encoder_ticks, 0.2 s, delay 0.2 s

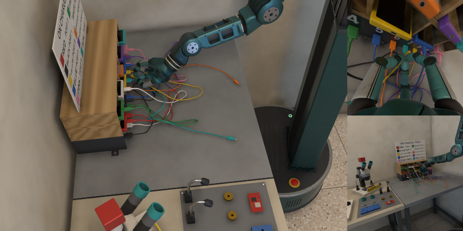R joints -24 7 73 20 -27 79, 565 150 72, 79 -21 -58, -9 -97 23, 4, tips 0 -9 152, 11 6 152, -9 5 153. Torso joints 765. Base. Camera 245 1081 1058, 13 -61 -78, -99 -14 -6
1779,2122,2875,2275,1737,2950,4,0,-9,152,11,6,152,-9,5,153,765,0,0,2048

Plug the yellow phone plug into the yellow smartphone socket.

1778,2124,2874,2271,1737,2955,0,0,-1,148,10,6,152,-2,1,149,765,0,0,2048
